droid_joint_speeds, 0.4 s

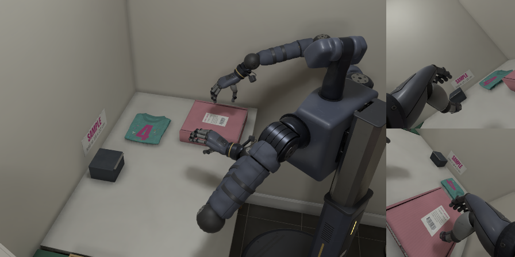R joints 94 37 -104 95 90 -36 2, 581 -56 181, 5 6 -100, 55 83 8, 70, tips 15 4 124, 21 89 125, 4 89 126, -13 90 122, -27 90 109. L joints 8 51 -60 143 -58 -93 82, 421 240 190, 74 27 -62, -58 -22 -79, 70, tips 15 -4 125, 21 -89 125, 4 -89 125, -12 -89 122, -27 -91 108. Torso joints 679. Base. Camera -474 1068 1264, 58 -51 -63, -66 -75 0

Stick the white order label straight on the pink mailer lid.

[0.24, 0.37, -0.09, 0.61, -0.75, 0.00, 1.10, 0.27, 0.000, 0.000, 0.000, 0.000, 0.000, 0.000, 0.000, 0.000, 0.000, 0.000, 0.000, 0.000, 0.000, 0.000, 0.000, 0.00, 0.00, 0.00, 0.00, 0.00, 0.00, 0.00, 0.27, 0.000, 0.000, 0.000, 0.000, 0.000, 0.000, 0.000, 0.000, 0.000, 0.000, 0.000, 0.000, 0.000, 0.000, 0.000, -0.001, 0.000, 0.000, 0.000]
